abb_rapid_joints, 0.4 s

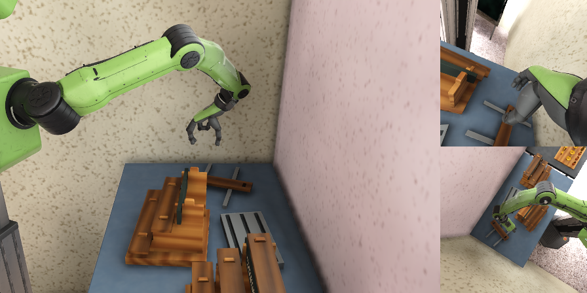R joints -50 135 73 69 52, 483 -398 236, 3 -5 -100, -9 99 -5, 67, tips 15 6 124, 24 88 125, 6 88 125, -10 40 66. Torso joints 670. Base. Camera -634 -822 800, 85 28 -44, 33 -94 4
MoveAbsJ [-49.9,134.8,72.6,69.4,51.9], vmax, fine, tool0;
g_MoveTo 67.1;
Set_thumb [15.0,5.8,123.8];
Set_index [23.7,87.9,125.0];
Set_middle [6.3,87.8,125.0];
Set_ring [-9.9,40.2,66.2];
Set_torso [670.4];
Set_base [0.0,0.0,0.0];

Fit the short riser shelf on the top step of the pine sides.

MoveAbsJ [-47.2,132.7,76.3,58.7,64.1], vmax, fine, tool0;
g_MoveTo 67.0;
Set_thumb [14.7,5.7,123.7];
Set_index [23.7,88.1,125.0];
Set_middle [6.3,88.2,125.0];
Set_ring [-9.9,40.1,66.2];
Set_base [-0.1,0.0,0.0];
